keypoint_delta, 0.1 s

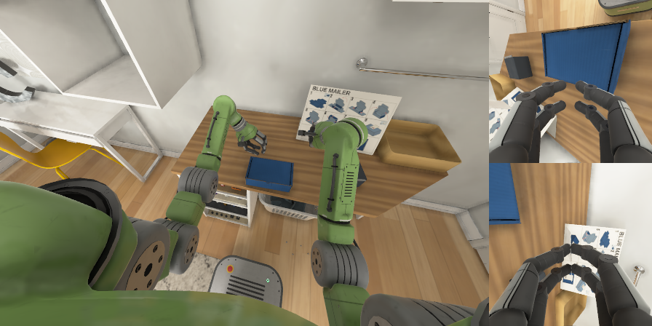R 270 468 475, 12 68 72, 11 -73 67, 0, tips 18 -5 146, 18 6 146, -18 6 146, -18 -5 146. L 55 576 501, 56 82 -13, -80 57 18, 13, tips 19 15 146, 18 -15 147, -18 -15 146, -18 15 146. Base. Camera 729, -3 81 59, 100 3 0

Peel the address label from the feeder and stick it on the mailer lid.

R450525486504487511504485509t501512494i500480489m500483491r500517491 L500500500496502501504497499t500500500i500500499m500499500r500500500 B500500500
